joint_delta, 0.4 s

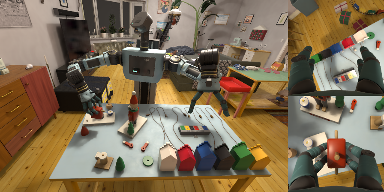R joints 67 58 -65 102 98 -82 38, 478 -187 142, 0 41 -91, 100 5 2, 33, tips 18 -24 130, 19 26 131, -19 25 131, -19 -24 131. L joints 66 59 -34 99 -119 105 -83, 550 384 304, 45 12 -88, -20 -95 -23, 112, tips 19 66 131, 19 -66 131, -19 -66 131, -19 66 131. Torso joints 634. Base. Camera 1032 202 607, -86 -16 -49, -21 98 5

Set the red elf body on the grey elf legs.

R474596525591570448338486t500531486i500454473m500453472r500544473
